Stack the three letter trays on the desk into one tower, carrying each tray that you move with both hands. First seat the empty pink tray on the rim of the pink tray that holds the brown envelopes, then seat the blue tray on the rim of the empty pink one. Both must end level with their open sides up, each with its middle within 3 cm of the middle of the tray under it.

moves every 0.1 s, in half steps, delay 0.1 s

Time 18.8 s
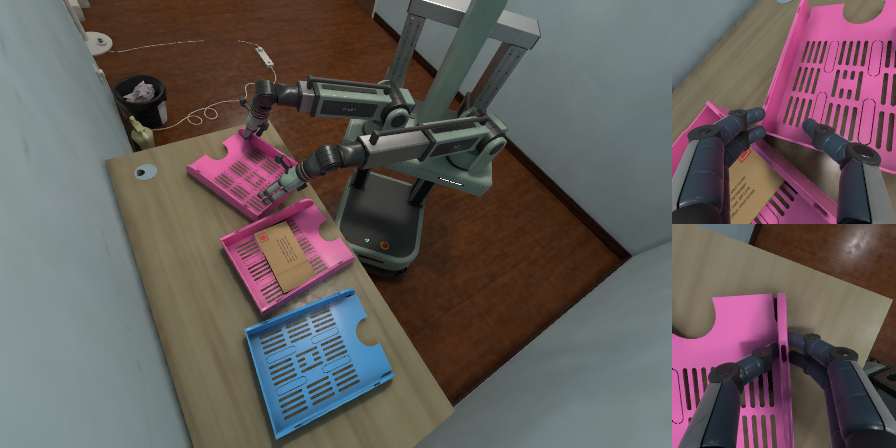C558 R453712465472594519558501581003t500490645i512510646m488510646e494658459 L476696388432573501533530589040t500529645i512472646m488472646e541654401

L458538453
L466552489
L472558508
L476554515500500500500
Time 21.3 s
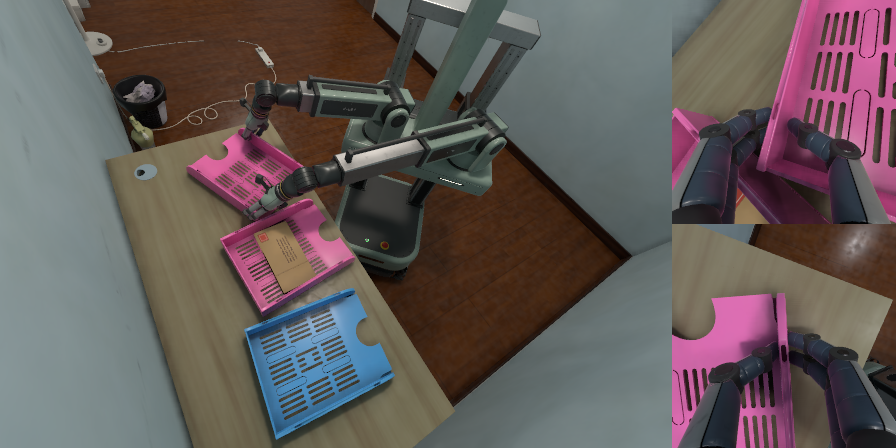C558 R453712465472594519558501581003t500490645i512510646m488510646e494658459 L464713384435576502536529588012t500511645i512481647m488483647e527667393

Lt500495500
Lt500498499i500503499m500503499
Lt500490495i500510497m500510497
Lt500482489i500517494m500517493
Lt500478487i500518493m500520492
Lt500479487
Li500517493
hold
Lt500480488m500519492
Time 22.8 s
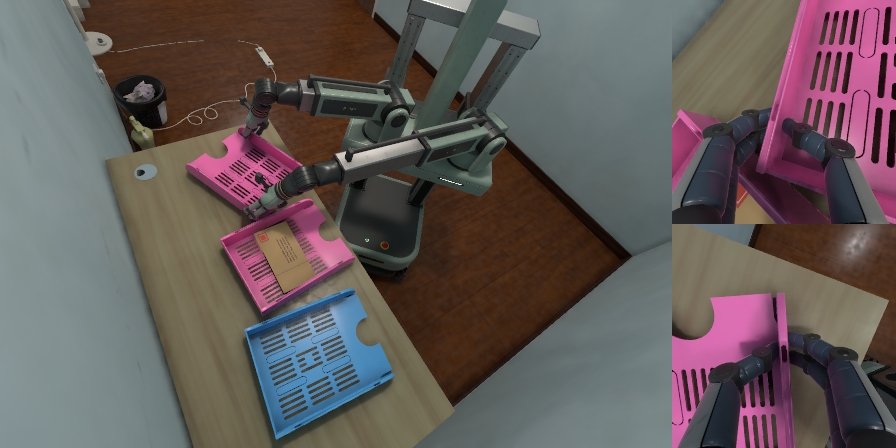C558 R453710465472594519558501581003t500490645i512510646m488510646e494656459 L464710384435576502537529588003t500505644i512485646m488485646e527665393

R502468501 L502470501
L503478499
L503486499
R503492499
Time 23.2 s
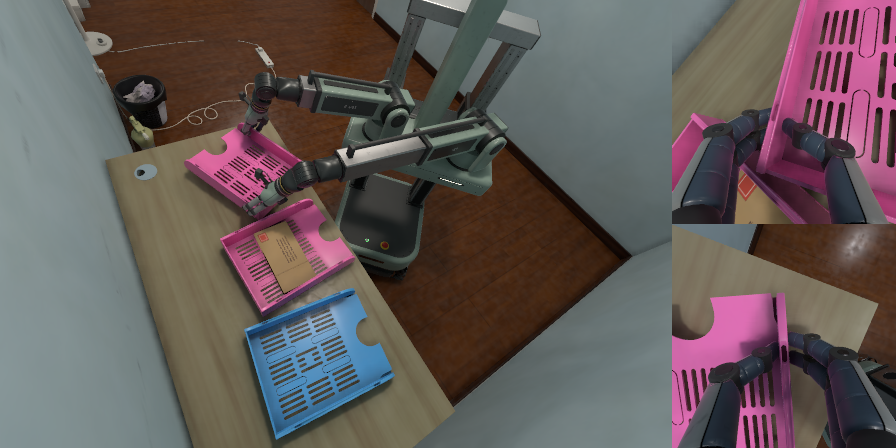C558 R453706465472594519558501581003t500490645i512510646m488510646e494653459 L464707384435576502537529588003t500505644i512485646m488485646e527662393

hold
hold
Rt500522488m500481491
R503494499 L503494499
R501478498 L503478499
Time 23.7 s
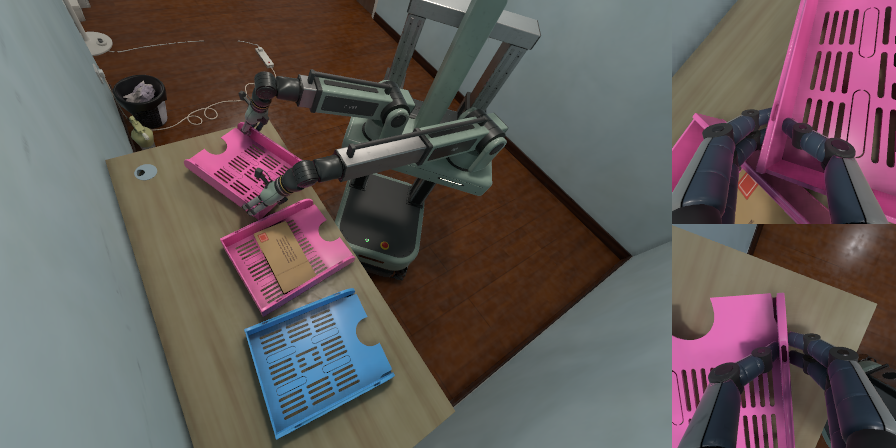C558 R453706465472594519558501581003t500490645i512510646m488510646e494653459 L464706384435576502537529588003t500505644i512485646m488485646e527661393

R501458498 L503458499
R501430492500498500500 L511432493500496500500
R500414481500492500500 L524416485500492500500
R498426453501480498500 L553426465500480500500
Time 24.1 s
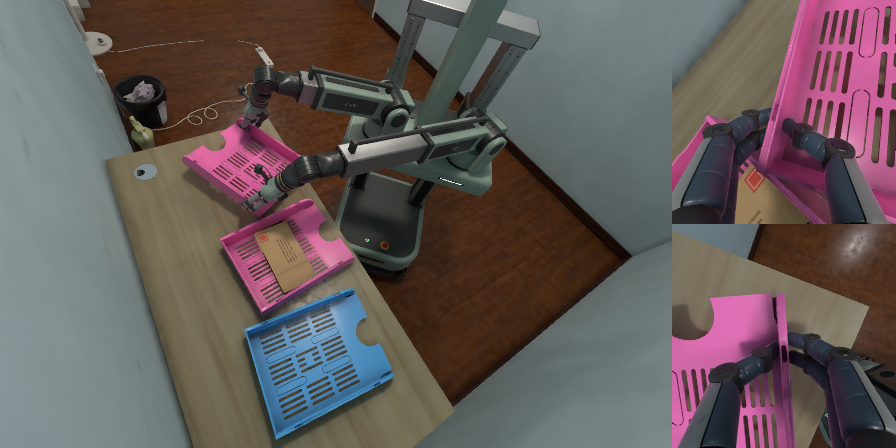C558 R453699464472594519558501582003t500490645i512510646m488510646e494649459 L465700383435576501536529589003t500505644i512485646m488485646e527657393

R495450423501468498500 L583452445500468500500
R492476401501460498500 L604476432500458500500
R492488386500456500500 L613490429500454500500
R494494381500454500500 L614496432501454498500
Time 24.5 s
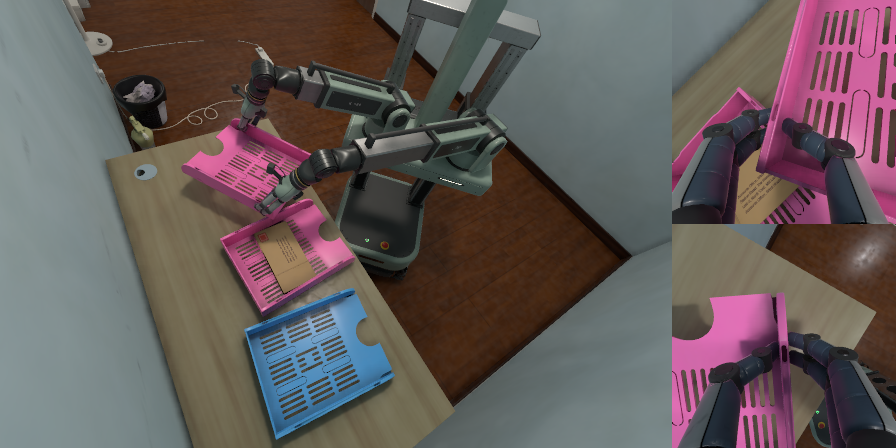C558 R451692453470594514543500590003t500490645i512510646m488510646e493641453 L477692375436576491520529594003t500505644i512485646m488485646e536650392

R495496377500454500500 L614498434501454498500t500481489
R497496371500454500500 L611498437501454498500
R498496367500454500500 L609498441500452500500
R500496363498454499500 L606498444500452500500
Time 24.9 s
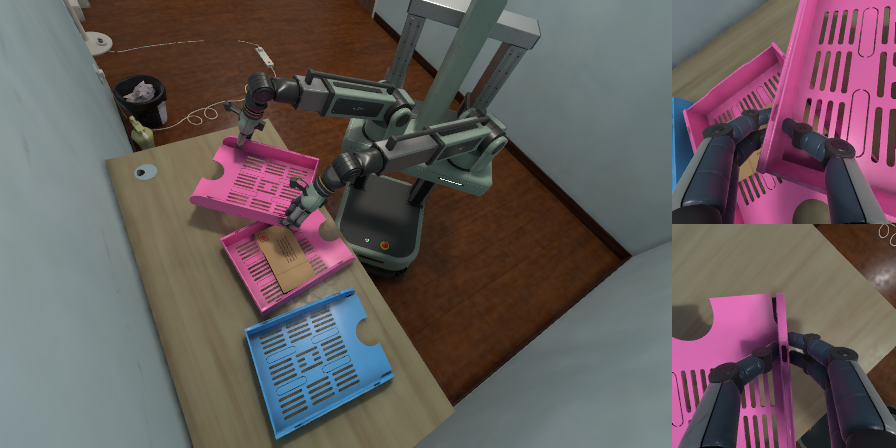C558 R450691430468594506516499599003t500490645i512510646m488510646e492641437 L497692363441576473493528596003t500505644i512485646m488485646e554649392

R502498362498452499500 L603498447500452500500
R505498359498452499500 L597498451501454498500
R508498356501454498500 L595498453501454498500
R511498354501454498500 L590496455501454498500
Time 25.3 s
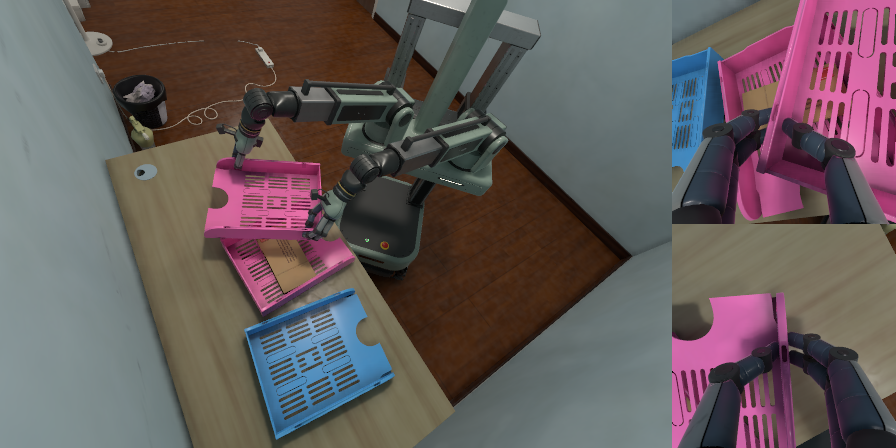C558 R451692411468595498493499600003t500490645i512510646m488510646e491640426 L511692355449577461472528592003t500505644i512485646m488485646e562650393

R512496352500454500500 L587496458501454498500
R515498354498456499500 L581496463501454498500
R517498356498456499500 L577498464500456500500
R521502364498460499500 L567502467500458500500
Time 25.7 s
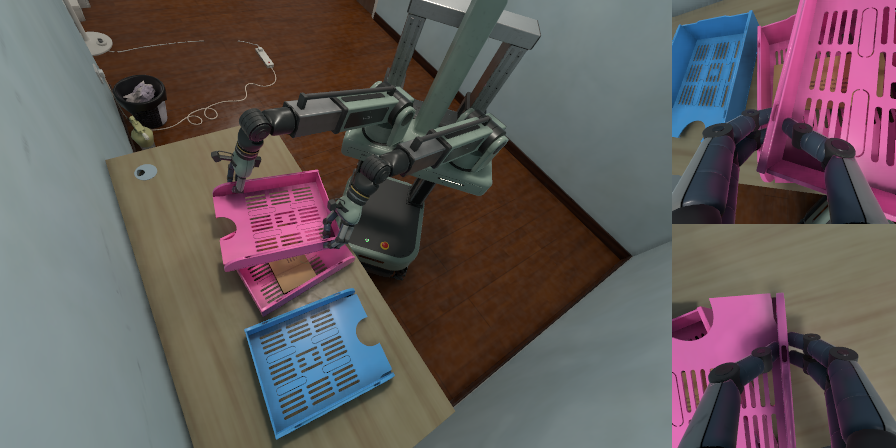C558 R453692387469595491469499595003t500490645i512510646m488510646e490640410 L525692349460577450450528582003t500505644i512485646m488485646e569649394

R519506376500464500500 L560506471501462498500
R517510394500470500500 L547510477501468498500
R515512413500474500500 L540512481499474497500
R514512437498482499500 L528514486498480499500
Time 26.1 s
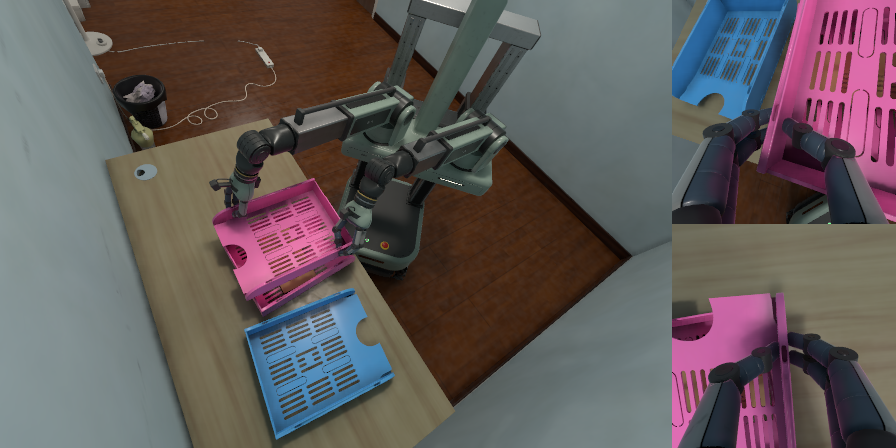C558 R456693367472595486451499587002t500490645i512510646m488510646e490640395 L534694344471578444435527571003t500506644i512485646m488486646e572650393

R510512457498486499500 L520512492498486499500
L512508495
R503504490
hold
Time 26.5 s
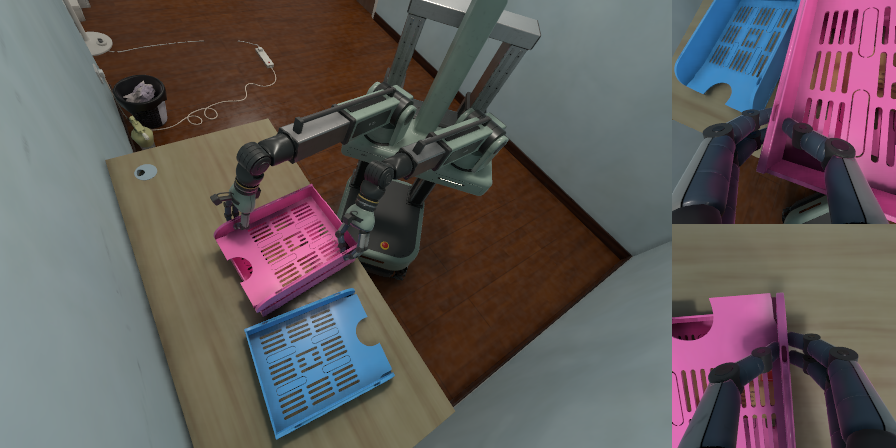C558 R457695360474595483444500583003t500490645i512510646m488510646e490642388 L537696343476577441430528566003t500506644i512485646m488486646e572652393

R500498500
Li500517492m500519491
hold
L502500501
R499502502502502501500 L502504501503500499500
R501506504 L502508501
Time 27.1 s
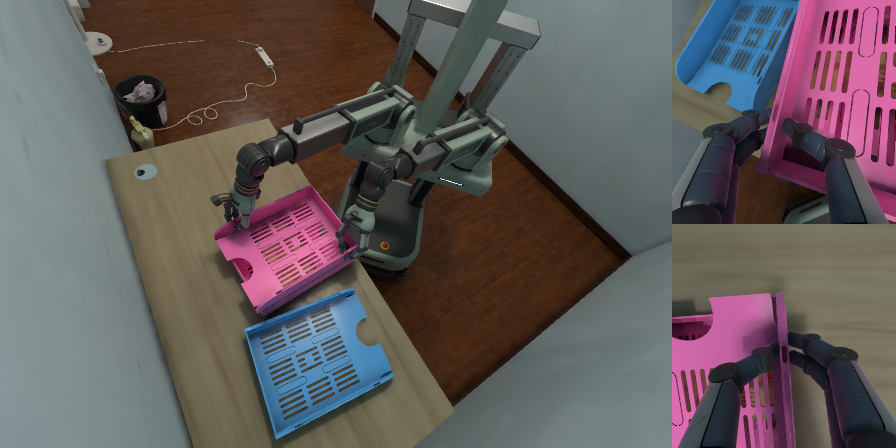C558 R457696360474595483444500583002t500490645i512510646m488510646e490643388 L537696343476577441430528566003t500506644i512485645m488486646e572652393

R501510504503502499500 L502512501
R501510503 L503512499502500501500
R499510502 L503510499
R500508500 L503508499
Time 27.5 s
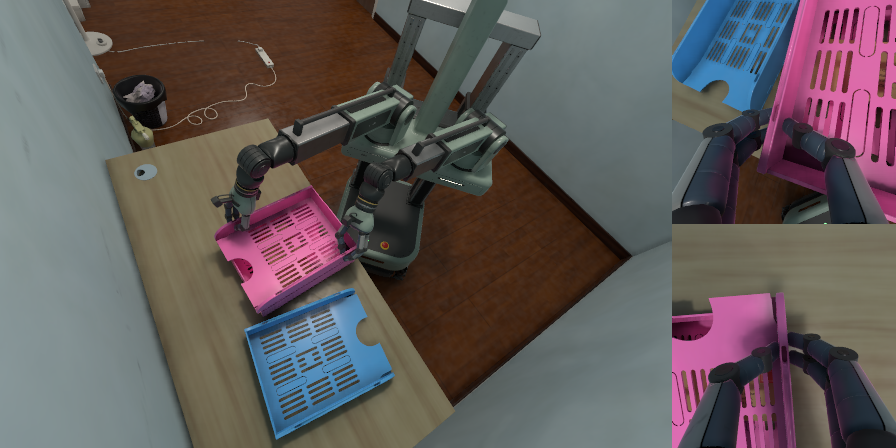C558 R457697360474595484445499583002t500490645i512510646m488510646e490644388 L537698343476578442430527566003t500506644i512485645m488486646e572654393

hold
hold
hold
hold
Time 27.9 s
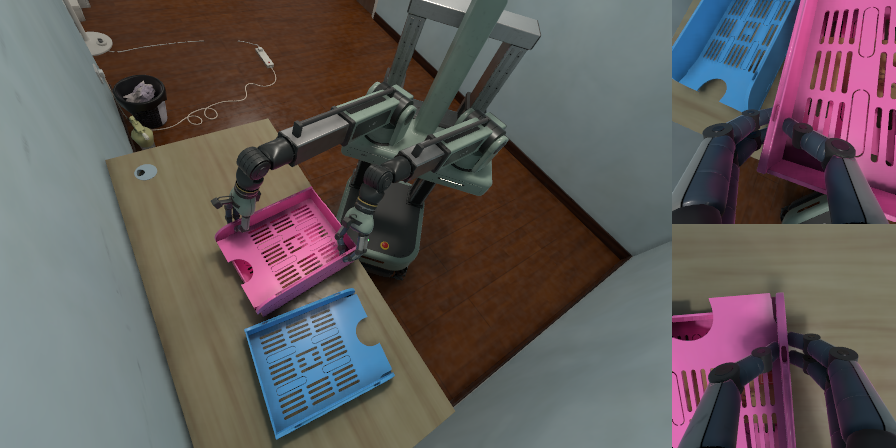C558 R457699360474595484445499583003t500490645i512510646m488510646e490645388 L537699343476578442430527566003t500506644i512485645m488486646e572655393

Rt500512495i500491497m500490496 Lt500490495i500509497m500510496
Rt500499500i500499500m500499500 Lt500501500i500501500m500501500
Rt500498500i500502500m500502500 Lt500502500i500498500m500498500
Rt500496500i500504500m500504500 L502498501t500503500i500496500m500496500
Rt500490500i500511500m500511500 Lt500514500i500489500m500489500
Rt500480499i500518500m500518500 Lt500521500i500486500m500487500
Rt500485500m500515500 Lt500517500i500492500m500493500
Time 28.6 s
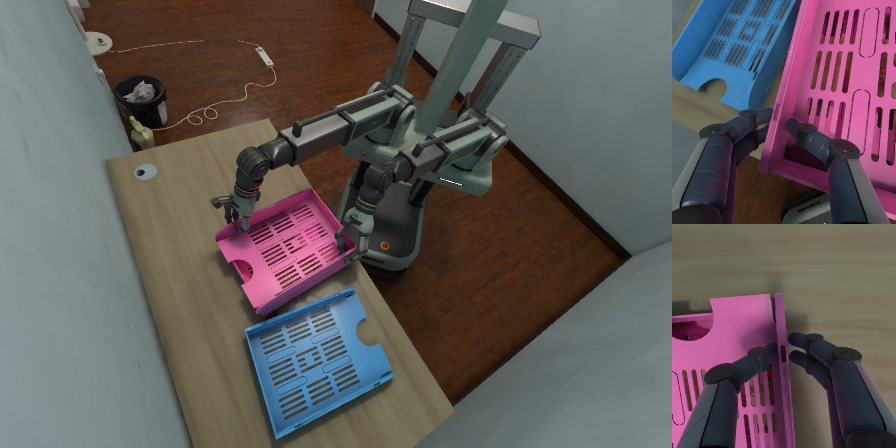C558 R457698360474595484445499583013t500484645i512514646m488515646e490645388 L538699343476578442430527566015t500512645i512481646m488481646e572655393

Rm500509500 Lt500508500i500498500
Ri500504500 Lt500501501i500501501
hold
L502498501
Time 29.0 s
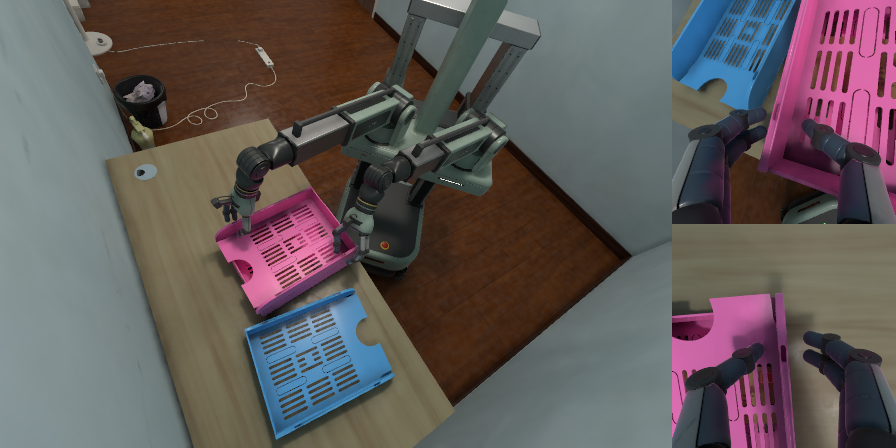C558 R457698360474595484445499583043t500469645i512529646m488529647e490645388 L538699343476578442430527566037t500528645i512473647m488473646e572655393

hold
R502496501
L502496501
R504488501 L505488504
R507472504 L512472508
R515450505 L524450512
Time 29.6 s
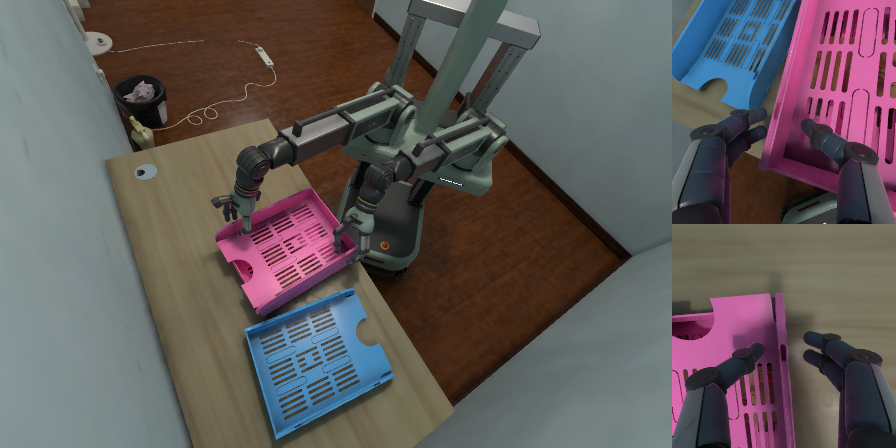C558 R457698360474595484445499583043t500469645i512529646m488529647e490645388 L538698343476578442430527566037t500528646i512473647m488473646e572654393

R526426504501500503500 L538428512
R544414487 L553420492502502501500
R567416461503504503500 L565426456504506501500
R585434433504506506500 L568448419506508502500
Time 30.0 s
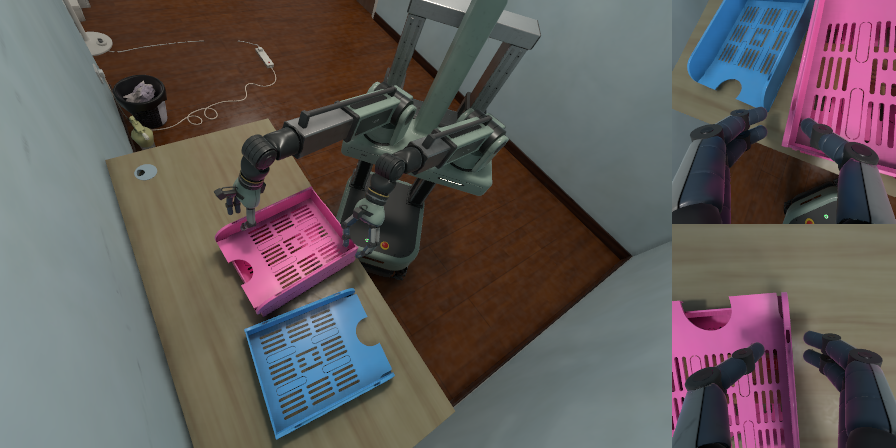C558 R463685359473595485445498584043t500469645i512529646m488529647e496634387 L545687343475578443431527567037t500528646i512473647m488474646e579644393

R594458410504508508500 L565478389508510502500
R596480396504510508500 L557504373507512504500
R596494390503510509500 L552522365504512506500
R597500388503510511500 L548530362504512508500
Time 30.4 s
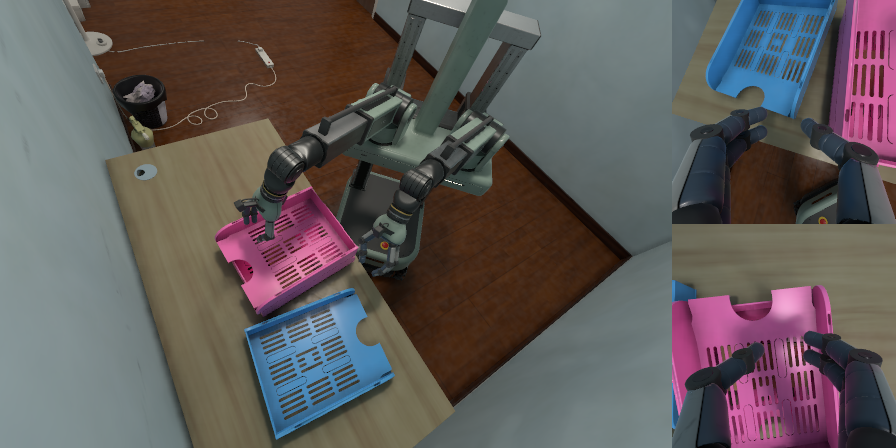C558 R476680347469594488449494586043t500469645i512529646m488529647e506630376 L554685327471580448434523572037t500528646i512473647m488474646e586642380

R597500388502510513500 L548532362502512507500
R601498389500510515500 L550528365499512510500
R602498390497512516500 L553524368498512512500
R606506393495512517500 L557518367494512513500
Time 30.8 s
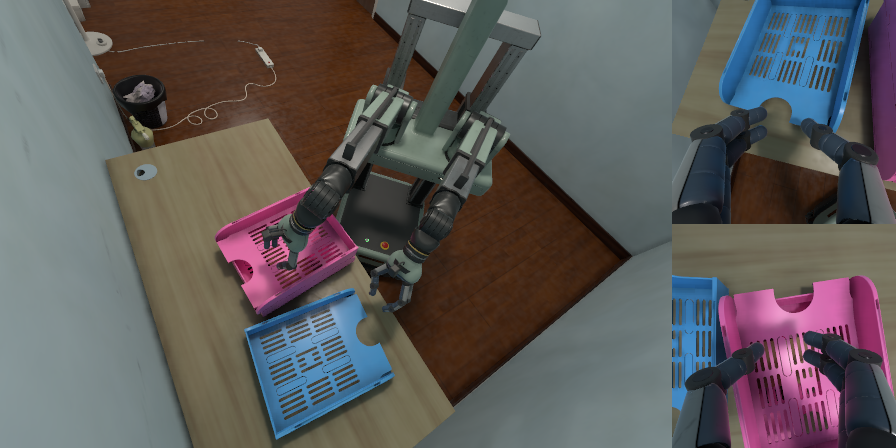C558 R491681329462592491455490589043t500469645i512529646m488529647e522631359 L561690305464579451438519576037t500527646i512473647m488474646e594645359

R606516398494512519500 L560516366491510514500
R601532408491510520500 L559514370489510515500
R588550421489508520500 L552516378487508515500
R570562438490506518500 L542518394485504514500
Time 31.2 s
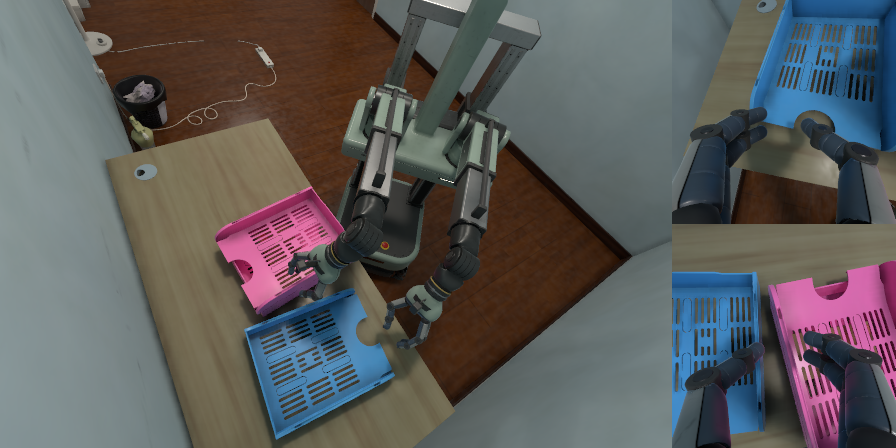C558 R507684313452587491462489592043t500469645i512529646m488529647e540635344 L570693284455574450442518579037t500528646i512473647m488474646e605650340

R552566456492504512500 L531520411486502510500
R533560469493504508500 L519520433489500509500
R514548481494502504500 L509518452
R506532489 L501516471
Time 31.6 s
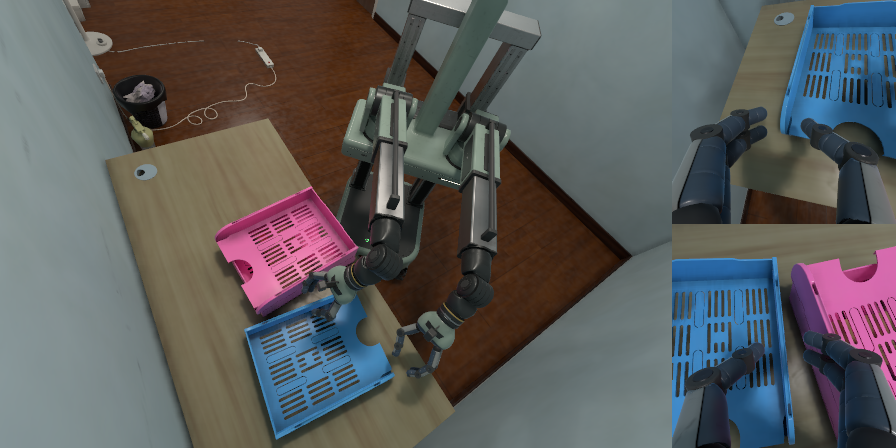C558 R515694306445583488465490593043t500469645i512529646m488529647e552646337 L575696270450568446442520579037t500527646i512473647m488474646e613656328

L499508485497500501500
hold
hold
hold
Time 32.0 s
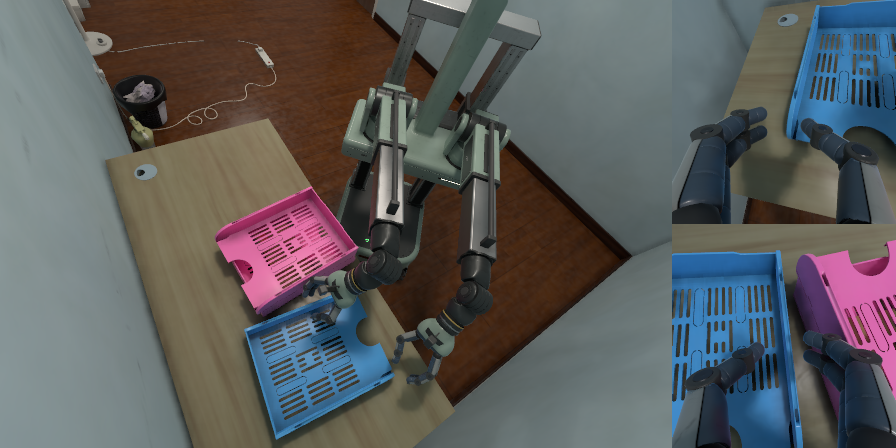C558 R516697305445583488465491593043t500469645i512529646m488529647e553650337 L575698267450567445441520578037t500527646i512473647m488474646e613658325

hold
hold
R497498501 L499498502
R497498503 L499498504
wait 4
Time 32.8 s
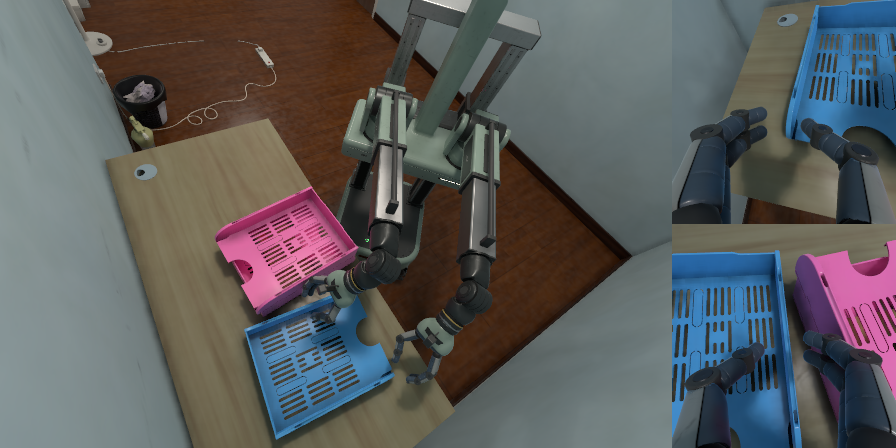C558 R515697305445583488465491593043t500469645i512529646m488529647e553650337 L574698268450567445441520578037t500527646i512473647m488474646e613659325

R496510499t500502500i500499500m500498500 L492508498t500497499i500502499m500501500
R491522495t500506499i500496500m500495499 L483520493t500490497i500508498m500507498
R485536493499500502500t500503500i500498500m500498500 L475534488t500496499i500503499m500502499
R482542490t500499500m500501500 L469542484497500501500t500490497i500508498m500508498
R478546489m500502501 L465546485t500500501i500500501m500500501
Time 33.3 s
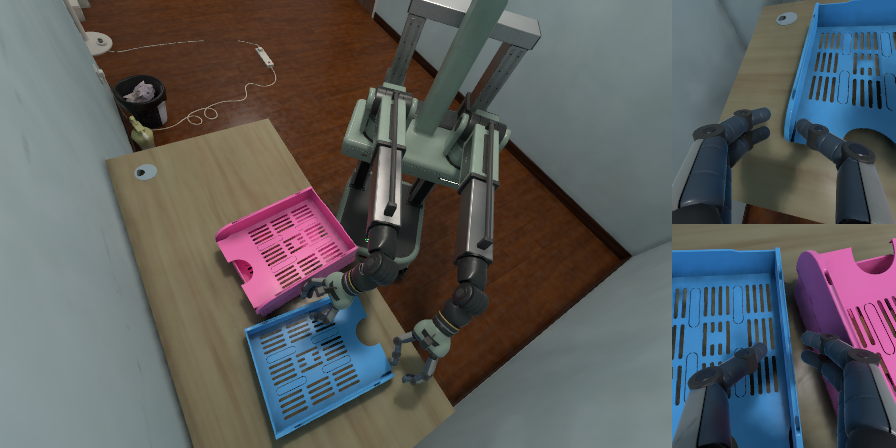C558 R514700304445582488465491593036t500473645i512527646m488526646e552652336 L572700267450567445441520578026t500521644i512478645m488477645e611661324

R478548489i500501500m500501500 L465546485t500494499i500505500m500505500
R478546491 L466544487t500506502i500497501m500497501
R480540491 L473538487i500497501m500498501
R483532495 L478530491
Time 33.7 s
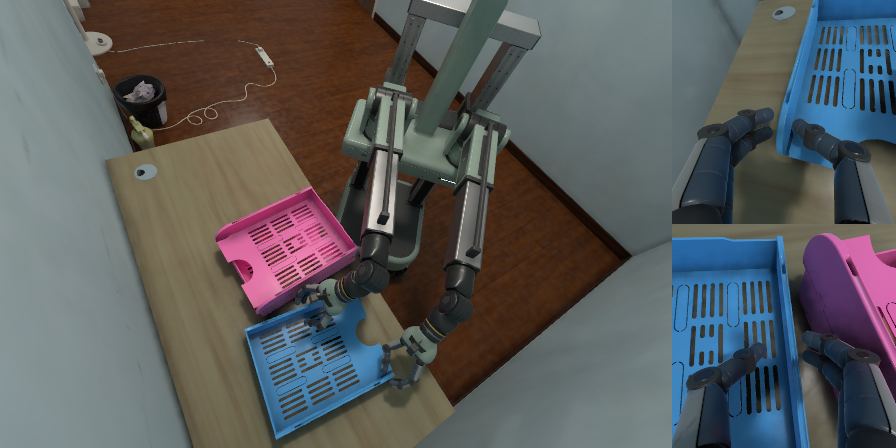C558 R511708302444582487465491593040t500471645i512528646m488528647e549659335 L567708264449566445441521578020t500518644i512481646m488480645e607668321

R489524496 L483524495
R494514498
hold
L498500499
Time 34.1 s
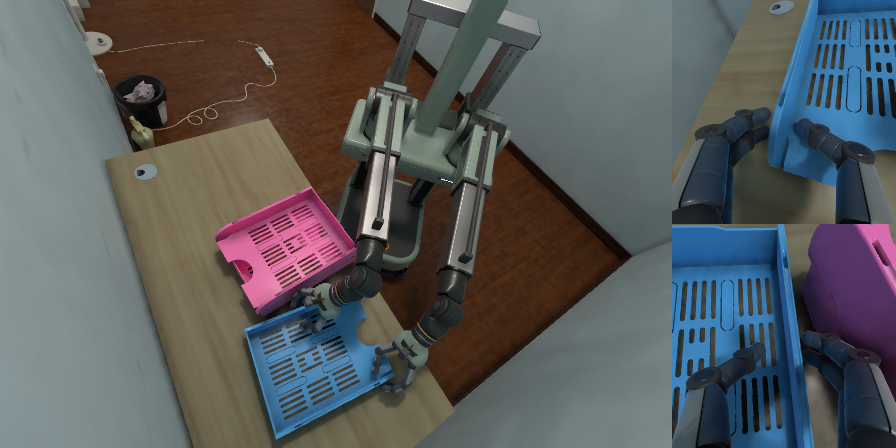C558 R508713301444582487465491593040t500471645i512528646m488528646e547663334 L564712263449566444441521578029t500524645i512478647m488478646e604672320

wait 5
L502498501
hold
hold
Rt500504500i500496500m500495500 Lt500496500i500505500m500505500
hold
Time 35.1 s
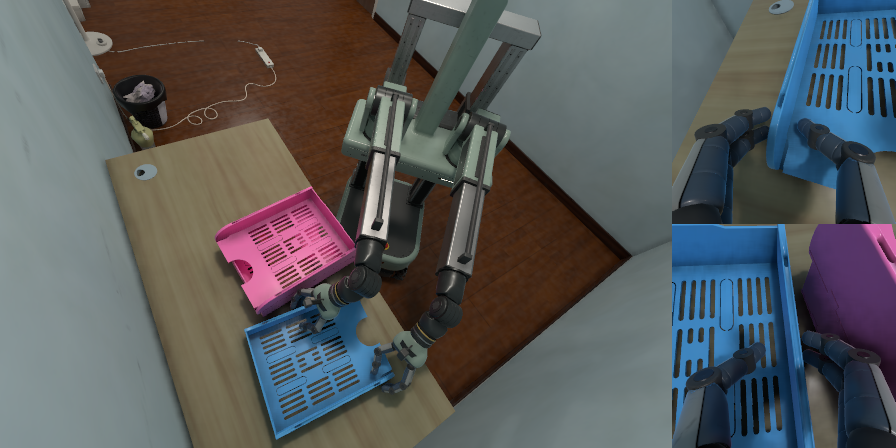C558 R508713301444582487465491593040t500471645i512528646m488528646e547664334 L564713262449566444441521578029t500524645i512478647m488478646e604672320

Rt500504500i500496500 Lt500496500i500505500m500505500
Rt500504500i500496500m500495500 Lt500496500i500505500m500505500
Rt500504500i500496500m500495500 Lt500496500i500505500m500505500
Rt500504500i500496500 Lt500496500i500505500m500505500
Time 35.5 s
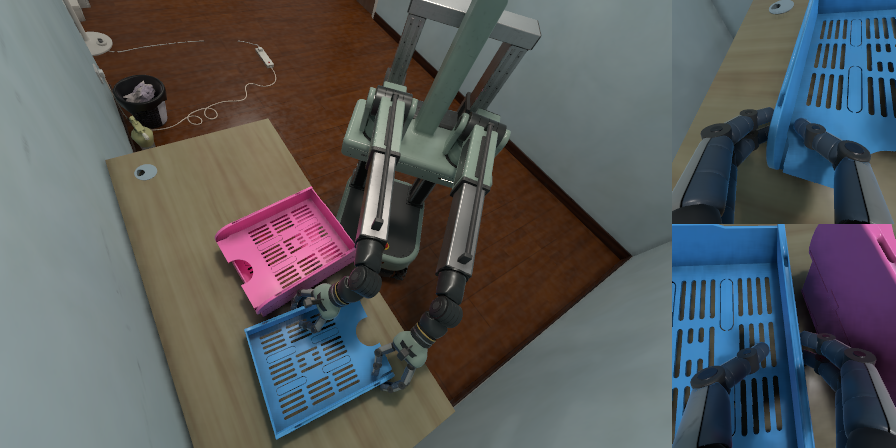C558 R508713301444582487465491593030t500475645i512523646m488523646e547664334 L564713262449566444441521578019t500519645i512483647m488483647e604672320

Rt500504500i500496500m500501500 Lt500496500i500501500m500501500
Rt500504501i500501501m500501500 Lt500496501m500499500
Rt500504500i500501500 Lt500496500
Rt500504500i500501500 Lt500495500
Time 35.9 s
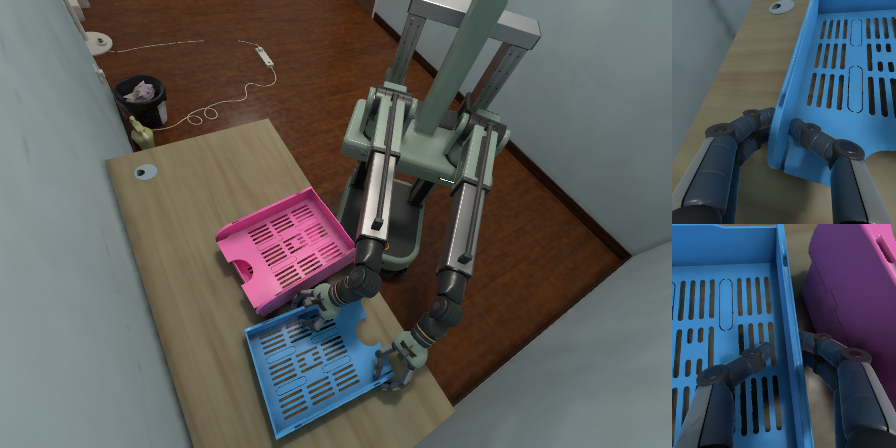C558 R508713301444582487465491593024t500480645i512521647m488522647e547664334 L564713262449566444441521578012t500514645i512485647m488485647e604672320

Rt500505500 Lt500495500
Rt500505500 Lt500495500
Rt500505500 Lt500497500i500502500m500501500
Rt500505500 Lt500492496i500509497m500508497
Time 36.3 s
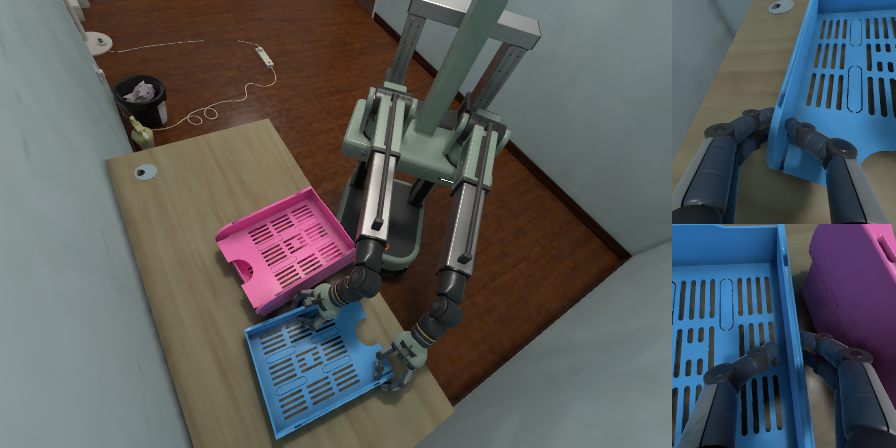C558 R508713301444582487465491593019t500486645i512522647m488522647e547664334 L564713262449566444441521578008t500509646i512484647m488484647e604672320

Rt500505500 Lt500484490i500517493m500516494
Rt500505500 Lt500477486i500521490m500520491
Rt500501500i500499500m500499500
Rt500505497i500494498m500494498 Li500520491
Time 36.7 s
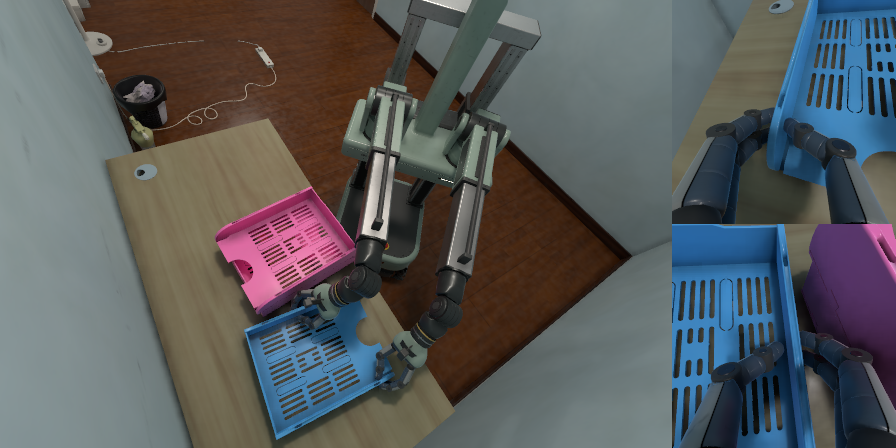C558 R508713301444582487465491593013t500492645i512522647m488522647e547664334 L564713262449566445441521578003t500507644i512487646m488487646e604672320

Rt500512493i500488496m500487496
Rt500519488i500482493m500482493
Rt500517489i500483493m500483493
R503496499t500517490i500483494m500483494
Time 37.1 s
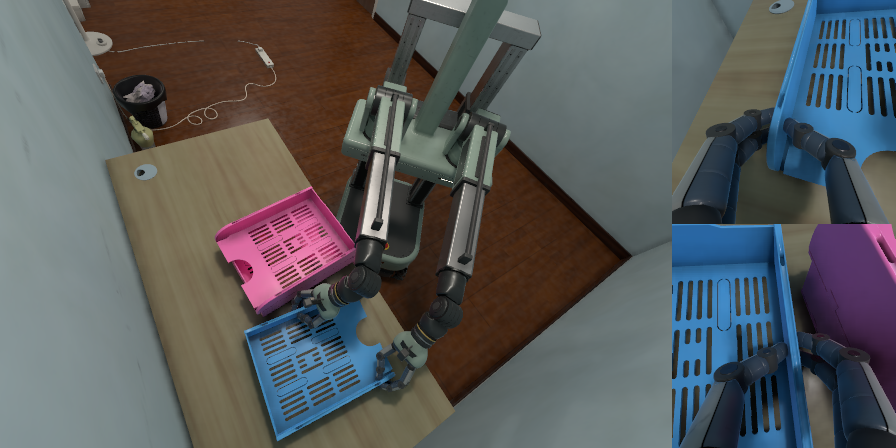C558 R508713301444582487465491593003t500498642i512517645m488518645e547664334 L564713262449566444441521578003t500507644i512487646m488487646e604672320

hold
Rm500483494
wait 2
R502494501 L499494502
R502484501e502488501 L499484502e499486502
R502468501e502472501 L499470502e499472502
R502450501e502454501 L499452502e499456502
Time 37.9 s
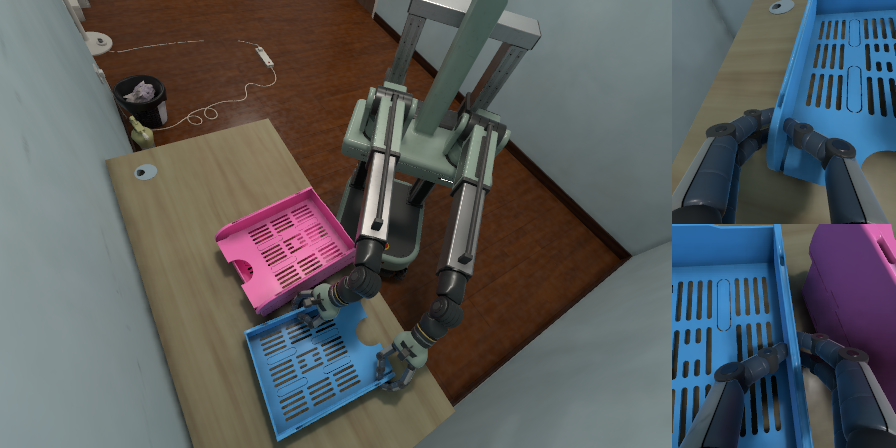C558 R508712301444582488465491593003t500498642i512517646m488517646e547662334 L564712262449566445441521578003t500507644i512486646m488487646e604670320

R502436501e502442501 L499438502e499442502
R502436501e502440501 L499436502e499440502
R502434501e502438501 L499434502e499438502
R502438501e502440501 L499438502e499442502
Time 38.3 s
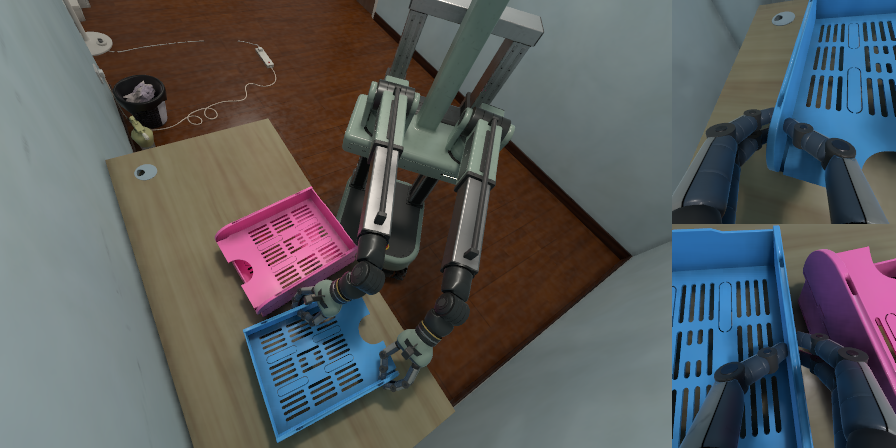C558 R508703301444582488465491593003t500498642i512517646m488517646e547653334 L564703262449566445441521578003t500506644i512486647m488487646e604661320

R502436501e502438501 L499436502e499440502
R502434501e502438501 L499436502e499438502
R502432501e502436501 L499434502e499438502
R502436501e502440501 L499438502e499442502
